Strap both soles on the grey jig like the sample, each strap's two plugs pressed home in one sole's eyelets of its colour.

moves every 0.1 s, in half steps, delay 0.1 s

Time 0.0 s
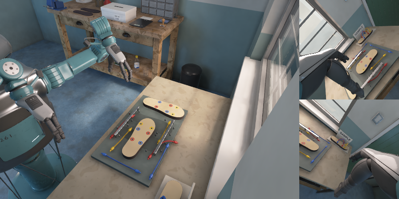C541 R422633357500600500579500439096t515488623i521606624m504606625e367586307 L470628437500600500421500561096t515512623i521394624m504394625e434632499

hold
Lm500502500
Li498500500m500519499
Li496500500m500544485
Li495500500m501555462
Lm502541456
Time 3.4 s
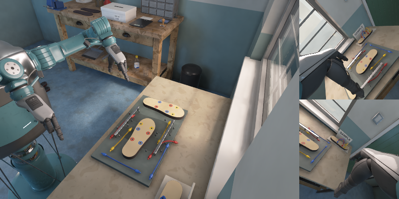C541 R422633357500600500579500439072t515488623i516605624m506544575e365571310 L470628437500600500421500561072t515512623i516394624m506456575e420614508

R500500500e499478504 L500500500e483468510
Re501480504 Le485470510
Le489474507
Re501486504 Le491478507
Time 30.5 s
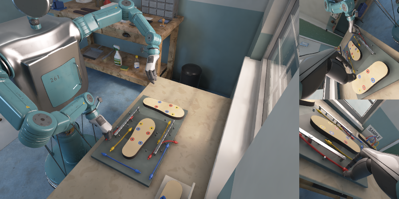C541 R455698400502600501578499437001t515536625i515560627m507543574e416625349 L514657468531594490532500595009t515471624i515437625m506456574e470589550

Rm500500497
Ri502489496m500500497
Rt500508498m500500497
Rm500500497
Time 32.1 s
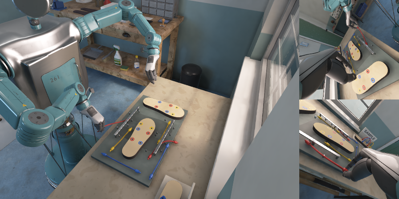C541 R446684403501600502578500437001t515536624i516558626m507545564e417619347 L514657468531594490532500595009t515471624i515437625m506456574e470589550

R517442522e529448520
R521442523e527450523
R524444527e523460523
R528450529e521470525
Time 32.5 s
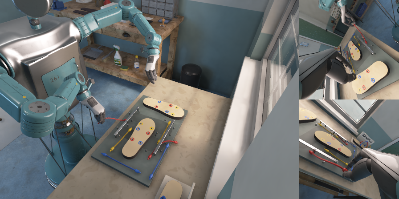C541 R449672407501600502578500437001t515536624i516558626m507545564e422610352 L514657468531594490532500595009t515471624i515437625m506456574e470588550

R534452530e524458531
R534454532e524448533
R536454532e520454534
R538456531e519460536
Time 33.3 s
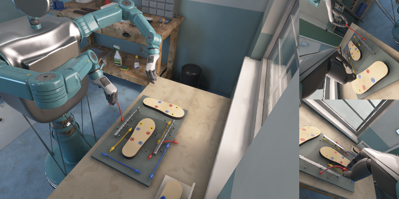C541 R464654420501600501578500437001t515536624i516558626m507545564e430592365 L514657468531594489533500595009t515471624i515437625m506456574e470589549

R517472492 L488510453502522504500e531482456
R524478481500502500500 L481518430503532506500e547484429
R537484473 L479522412502538504500
R546490468500502500500 L475524402500542502500
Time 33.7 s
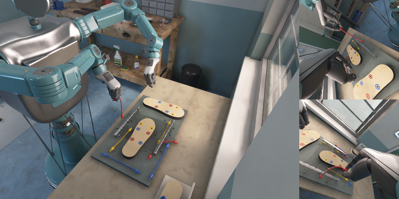C541 R467649418501600501577500437001t515536624i516558626m507545564e429590364 L512659459527595487545499589009t515471624i515437625m506456574e476586541

R553496461 L473526399500546502500
R565498453500502498500 L473526397500546500500e540506384
R572500448498502498500 L473524401493542495500e528492386
R572498448498504500500 L474522407484536488500e514490407
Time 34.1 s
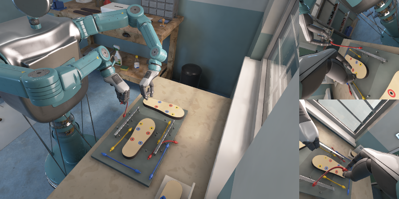C541 R478647411501600501577500436001t515536624i516558626m507545564e428590360 L506665438520596480571500570009t515471624i515437625m506456574e486588520

R565498453 L474522423471526480500e507496443
R555500461500504500500 L479516450469512478500e502500484
R539502473 L492506481480502484500e499498508
R517500490
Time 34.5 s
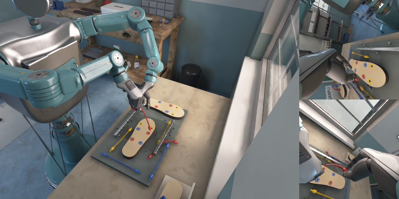C541 R493647400500600501575500433001t515536624i516558626m507545564e428591360 L501669421528587459583500556009t515471624i515437625m506456574e488587507

R504500498
hold
hold
hold
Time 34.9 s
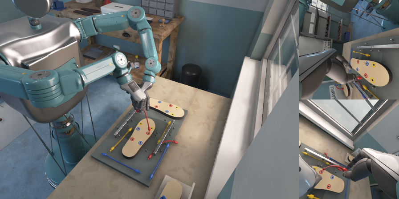C541 R495647399500600500575500433001t515536624i516558626m507545564e428591360 L501668421529586458583499556009t515471624i515437625m506456574e488587507

hold
Rt502510497i501491498m500500499 L500498500
hold
hold
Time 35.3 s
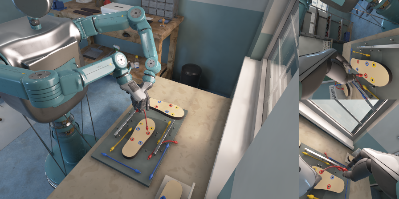C541 R495647399500600500575500433001t516536624i516558626m507545563e428591360 L501668421529586458583499556009t515471624i515437625m506456574e488587507

hold
hold
R505500495498500500500 L498500498500500498500
R511500493
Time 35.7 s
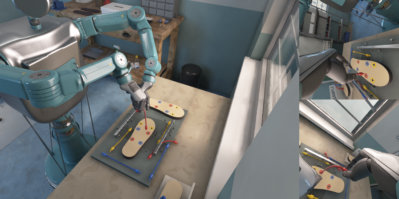C541 R495647399500600500575500433001t516536624i516558627m507545563e428591360 L501668421529586458583499556009t515471624i515437625m506456574e488587507

R509500495
hold
hold
hold
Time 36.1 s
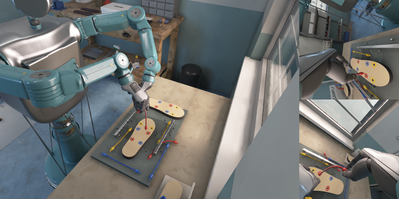C541 R496647398500600500575500433001t516536624i516558627m507545563e428591361 L501668421530586458583499556009t515471624i515437625m506456574e488586507

R500498500 L500498500
hold
Re501510496 L500498500e501502504
R500498500e505518493 Le503506506
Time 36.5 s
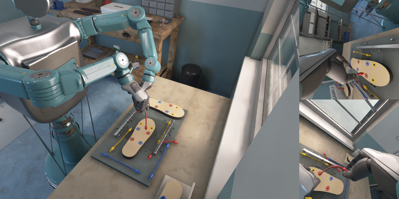C541 R496647398500600500575499434001t516536624i516558627m507545563e428592361 L501668421530586458583499556009t515471624i515437625m506456574e488586508

Re505520493 Le503508508
Re505514493 Le501506508
R498496500e507516493 Le501506508
Re509522493 Le503512508
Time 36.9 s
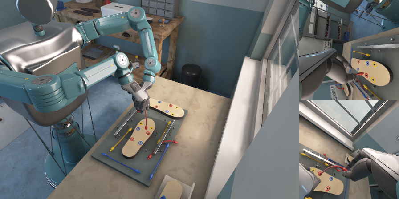C541 R496647398500600500575499433001t516536624i516558627m507545563e429596359 L501668421530586458583499556009t515471624i515437625m506456574e489588509

Re509522493 Le501510508
R500498500e507520495 Le499512506
R500500500e507518495 L500500500e501512508
Re508514497 Le501510506
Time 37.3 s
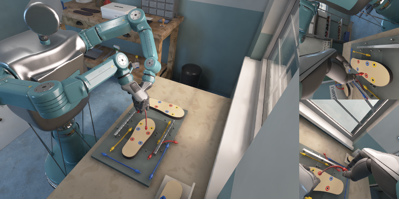C541 R496647398500600500575499433001t516536624i516558627m507545563e431600358 L501668420530586458583499556009t515471624i515437625m506456574e489591511

R500502500500500502500
R500502500e504508499 L500502500e500506502
Le501504504
hold
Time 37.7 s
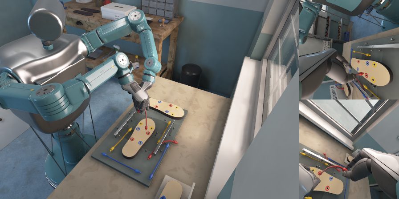C541 R496647398500600500575500433001t516536624i516558627m507545563e432602357 L501668421530586458583499556009t515471624i515437625m506456574e489592511

hold
hold
hold
R504500498 L500508488489502493500
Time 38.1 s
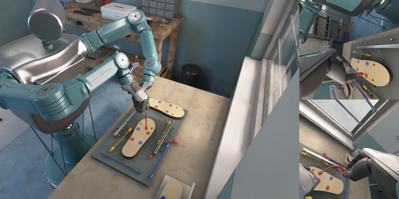C541 R496647398500600500575500433001t516536624i516558627m507545563e432602357 L501668421530586458583499556009t515471624i515437625m506456574e489592511

R505500495t500509497 L499518476478502489500
R507500495e500500500 L498522470474502485500e515562522
R509502495e500504500 L498520470476502487500e515568520
R509500493 L503518477483502492500
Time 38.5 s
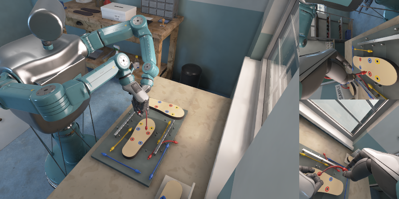C541 R498647397500600500575500433001t516536624i516558627m507545563e432602358 L501672414536575445584500555009t515471624i515437625m506456574e492603515

R509500493 L506516485
L503510492
L499504496
R500500500
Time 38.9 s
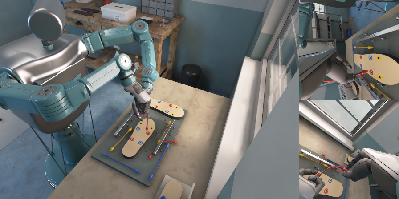C541 R499647396499600500575500433000t516536624i516558627m507545563e432603358 L502674412537573442584500554009t515471624i515437625m506456574e493607514

hold
hold
hold
hold
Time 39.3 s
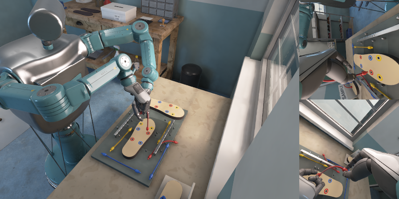C541 R499647396500600500575500433000t516536624i516558627m507545563e432603358 L502674412537573442584501554009t515471624i515437625m506456574e493607514

L504498503500498498500
L513498510502496498500
L525496525503494496500
Ri502490496 L541492539505490491500
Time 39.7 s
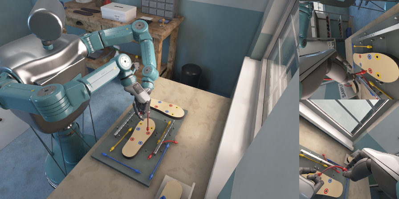C541 R499647396500600500575500433000t516536624i516558627m507545563e432603358 L504673414539573443583499556009t515471624i515437625m506456574e492606515

L556486555507486489500
L567482570509484489500e481468543
L576478587510480487500e472464550
L579472601508476487500e465460557
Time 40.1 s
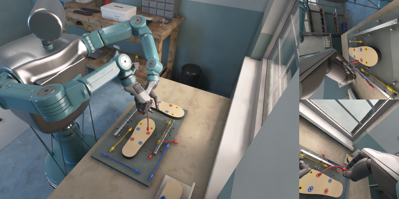C541 R499647396500600500575500433001t516536624i516558626m507545563e432603358 L516670427550572451577490563009t515471624i515437625m506456574e489602522

L577470611507472489500
L572468620507470489500
L565472627505468491500e450482569
L555476626501468494500e448490567
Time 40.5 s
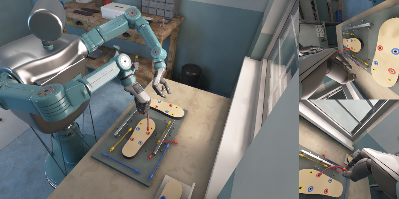C541 R499647396500600500575500433001t516536624i516558626m507545563e432603358 L532664451564569466562481577009t515471624i515437625m506456574e481596535

L542482622498468496500e446502567
L528490611496470501500e450518563
L519500598494474503500e453526556
L510512581493476505500e460534548
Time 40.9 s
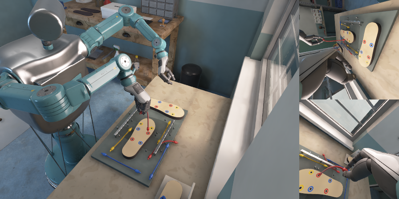C541 R499647396500600500575500433001t516536624i516558626m507545563e432603357 L540661479571568480542483589009t515471624i515437625m506456574e468599552

L502518564489480505500e465540541
L496524545489484507500e470542534
L491526527489488507500e477540525
L490526513489492507500e484542518
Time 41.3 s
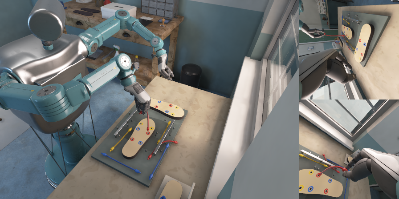C541 R499647396500600500575500433001t516536624i516558626m507545563e432603358 L540665489570569482532492594009t515471624i515437625m506456574e462606559

L490524503489496507500e488540514
L492522497491496505500e497534504
L493520493493498505500e497528504
L495514491e498520500
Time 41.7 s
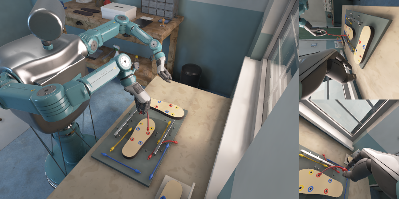C541 R499647396500600500575500433001t516536624i516558626m507545563e432603358 L538670489567571479529501596009t515471624i515437625m506456574e460615562

L495506495496500502500e502512500
L498504496
hold
hold
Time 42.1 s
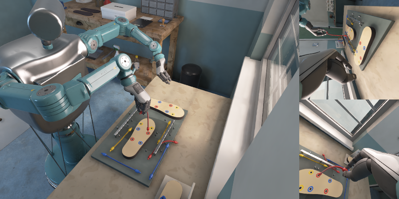C541 R499647396500600500575500433001t516536624i516558626m507545563e432602358 L537671488566571478529503596009t515471624i515437625m506456574e460617562

hold
hold
hold
L498500500
L498504496498500502500
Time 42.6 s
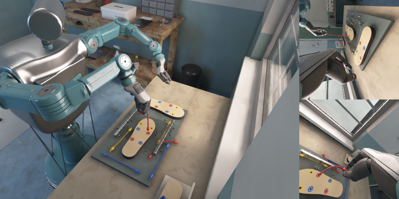C541 R499647396500600500575500433001t516536624i516558626m507545563e432602358 L537671488566571478529503596009t515471624i515437625m506456574e460617562

L495508489496502502500
L492514481495502505500
L488520473493502505500e503534496
Re500504498 L487522461489504507500e509536493
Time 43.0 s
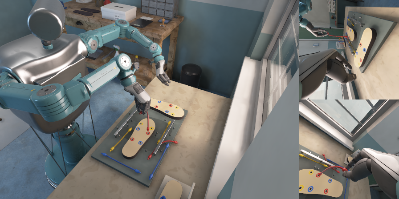C541 R499647396500600500575500433001t516536624i516558626m507545563e432603358 L535674484564573474530507595009t515471624i515437625m506456574e460623561

L483522446489508507500e518542484
L479518430487512508500e523548477
L471520417489516507500e528552470
L469514403489520505500e534546463
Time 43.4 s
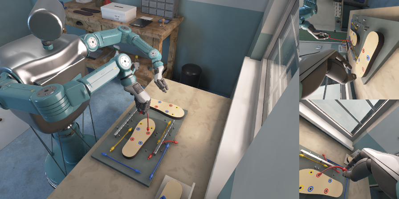C541 R499647396500600500575500433001t516536624i516558626m507545563e432603358 L532678472558573465535516592009t515471624i515437625m506456574e463630559

L462508392491524505500e541540454
L457500387494526503500e546532448
L453494383496530501500e551522441
L449488384500532498500e554510435
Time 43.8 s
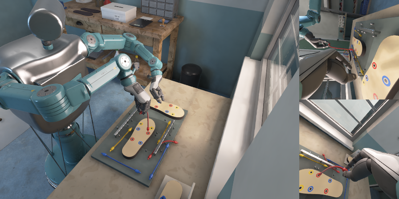C541 R499647396500600500575500433001t516536624i516558626m507545563e432603358 L522679446548572450553522582009t515471624i515437625m506456574e474639546

L448484392503532494500e552498433
L447482402505532491500e548488433
L449484416507530489500e544478436
L453486429511528489500e539472441
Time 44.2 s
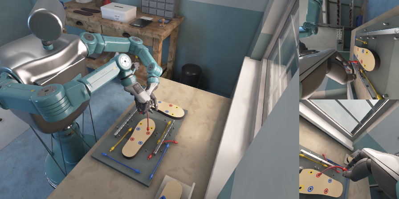C541 R499647396500600500575500433001t516536624i516558626m507545563e432603358 L512676427540572443569517570009t515471624i515437625m506456574e482638536

L458488443510524487500e533470445
L466490454510520487500e526470454
L476494467509516489500e519472463
Rt502509497i501491497 L483496476507512491500e514476470
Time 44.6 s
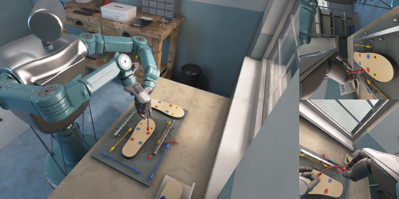C541 R499647396500600500575500433001t516536624i516558626m507545563e432603358 L504674414537573442582504558009t515471624i515437625m506456574e490631523

L488498485505508493500
L493498493504504498500
hold
hold
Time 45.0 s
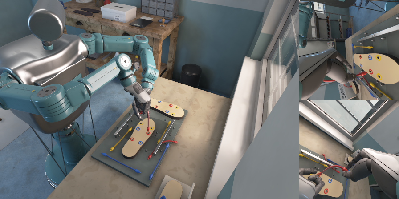C541 R499647396500600500575500433001t517536624i516558626m507545563e432603358 L502673412537573443584500555009t515471624i515437625m506456574e491629520

R500502500 L500502500
Re498496500 Le498496500
Re496492502 Le496492499
R500500500e494486503 Le494488497
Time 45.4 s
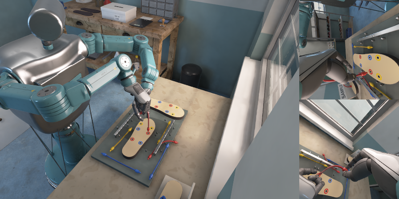C541 R499647396500600500575500433001t517536624i516558626m507545563e432603358 L502674412537573443584500555009t515471624i515437625m506456574e491628520

Re495486505 L500502500e491486495
Re493484505 Le489484493
Rt500509498i501491498e491480507 Le487482494
Re491480507 Le487480494
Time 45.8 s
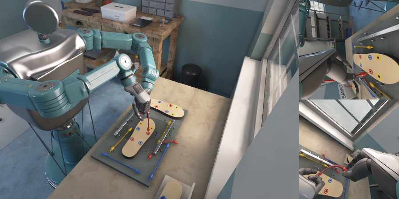C541 R499647396500600500575500433001t517536624i516558626m507545563e430598359 L502674412537573443584500555009t515471624i515437625m506456574e489624519

Re491480507 Le487480494
R500502500502500500500e493480507 Le487482494
Re493482507 L500500500e487484494
R500498500e495484507 L498498500e489486493
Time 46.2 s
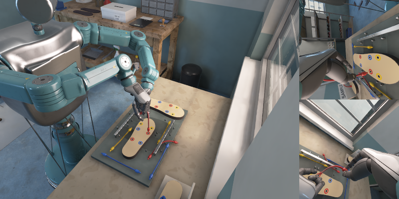C541 R499647396500600500575501433001t516536625i516558627m507545563e429595360 L502674412537573443584500555009t515471624i515437625m506456574e487621518

Re497488506 Le491488495
hold
hold
hold
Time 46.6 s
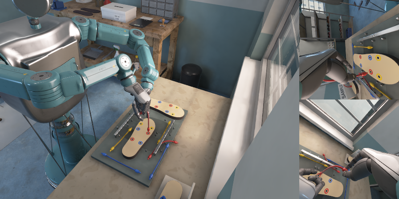C541 R499647396499600500575501433001t516536625i516558627m507545563e428593361 L502674412537573443584500555009t515471624i515437625m506456574e485619517

hold
hold
Rt500510497
hold
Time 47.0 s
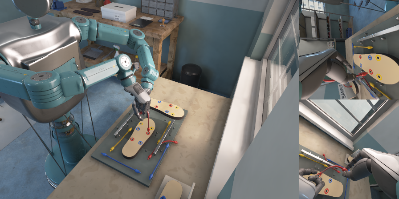C541 R499647396500600500575501433001t516536625i516558627m507545563e428593361 L502674412537573443584500555009t515471624i515437625m506456574e485619517

L502504498
L507520489496500499500
L513536478494500497500
L517542474494500497500
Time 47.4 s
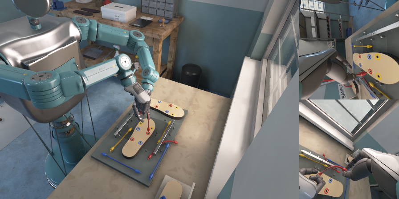C541 R499647396500600500575501433000t516536625i516559627m507545563e428593361 L503677410538572441584501555009t515471624i515437625m506456574e485623514

L517534474
L512524482
L507512489
L501506496
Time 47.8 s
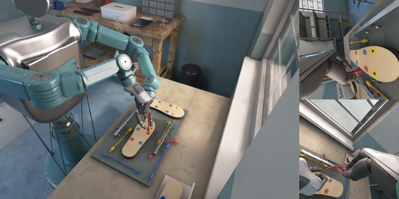C541 R499647396500600500575501433000t516536625i516559627m507545563e428593361 L506683406538570440584501555009t515471624i515437625m506456574e484627510

hold
hold
L502500500t500498500i500501500
Lt500494500i500504500
hold
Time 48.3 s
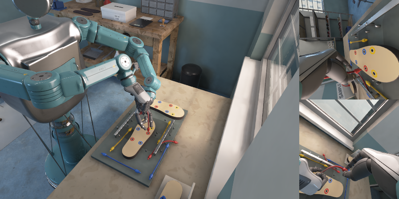C541 R499647396500600500575501433000t516536625i516559627m507545563e428593361 L506683406539570440584501555008t515470624i515437625m506456574e484628509

Lt500495500i500504500
Lt500495500i501505500
Lt500495500
Lt500495500i501505500
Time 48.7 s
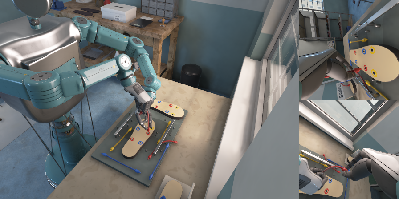C541 R499647396500600500575501433000t516536625i516559627m507545563e428593361 L506683406539570440584501555000t515463625i516443626m506456574e484628509

Lt500494500i501505500
Lt500493499i501506499
L500502500t500491499i501507499
Lt500494498i500505498
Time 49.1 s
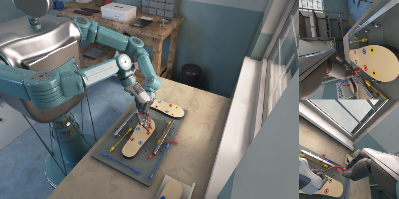C541 R499647396500600500575501433000t516536625i516559627m507545563e428593361 L506683406539570440584501555000t516462626i516444626m506456574e484628509

Lt500490497i501510497m500500499
Lt501485495i502514495m500500497
Lt501484495i503515495
Lm500500497
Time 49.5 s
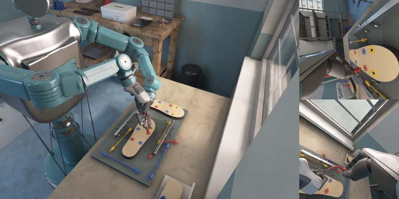C541 R499647396500600500575501433000t516536625i516559627m507545563e428593361 L506683406539570440584501555000t515461626i516445626m506456572e484628509

Lm500500497
Lm500500497
Lm500500497
Lm500500497
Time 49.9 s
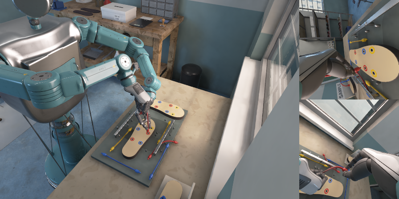C541 R499647396500600500575501433000t516536625i516559627m507545563e428593361 L506683406539570440584501555000t516461626i517445627m506456569e484628509

Lm500500497
Lt500488496i501512496m500500497
Lt499491497i500509497m500499498
Lm500499500
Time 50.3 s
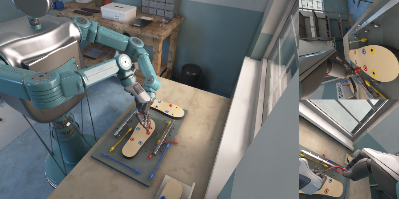C541 R499647396500600500575501433000t516536625i516559627m507545563e428593361 L506683406539570440584501555000t516461626i517445627m506456565e484628509

Lm500500501
Lt500490497m500500502
R500504500 L500500500502500498500
R496514499 L498504500503500492500t500489497i501510497
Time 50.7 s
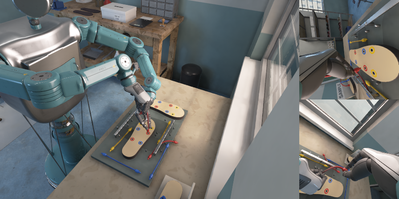C541 R499647396500600500575501433000t516536625i516559627m507545563e428593361 L506683406539570440584500555000t515462626i516445626m506456566e484628509

R493526495 L498508502504500487500e504482498
R493532495 L498510502506500487500m500500499
R493532495 L498508502505500489500
R493534495 L498508502503500492500t500488496i502510497
